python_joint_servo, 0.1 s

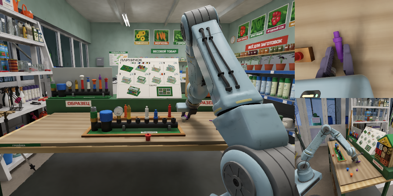R joints 31 35 -26 108 68 23 99, 451 -438 32, 41 -34 -84, -65 -76 -1, 23. Torso joints 448. Base. Camera 42 324 288, 67 -72 -18, -73 -69 0
arm.servo_j([0.549, 0.608, -0.448, 1.891, 1.180, 0.406, 1.733])
arm.gripper.move(0.023)
torso.move(0.448)
base.move(0.000, 0.000, 0.000)

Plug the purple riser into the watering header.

arm.servo_j([0.569, 0.612, -0.415, 1.887, 1.183, 0.383, 1.737])
